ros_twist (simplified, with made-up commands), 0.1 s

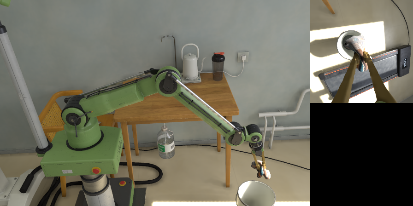R 20 -966 569, 0 -27 -96, -1 -96 27, 9. Camera -1127 -501 1757, 85 7 -53, 3 -100 -9

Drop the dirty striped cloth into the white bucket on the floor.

twist: {linear: {x: -0.005, y: -0.003, z: -0.222}, angular: {x: -0.25, y: 0.00, z: 0.00}}
gripper: {position: 0.005}
